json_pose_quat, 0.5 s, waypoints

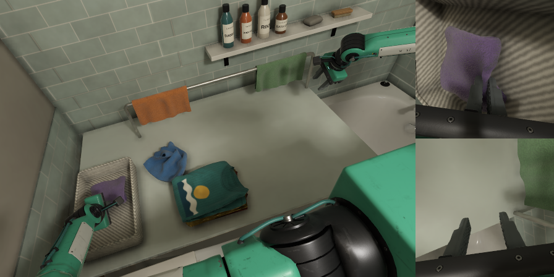R 688 -237 185, 43 9 -90, 90 -5 43, 44. L 532 707 41, 64 -1 -77, -77 0 -64, 7. Base. Camera 4 368 820, 66 -10 -74, -29 -95 -13
{"right": {"position": [0.688, -0.237, 0.185], "rotation": [0.118, 0.699, 0.679, 0.191], "gripper": 0.044}, "left": {"position": [0.532, 0.707, 0.041], "rotation": [0.238, -0.664, 0.666, -0.243], "gripper": 0.007}, "base": [0.000, 0.000, 0.000]}

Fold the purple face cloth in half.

{"right": {"rotation": [0.122, 0.698, 0.678, 0.194]}, "left": {"position": [0.526, 0.707, 0.038], "rotation": [0.236, -0.664, 0.667, -0.242], "gripper": 0.006}}
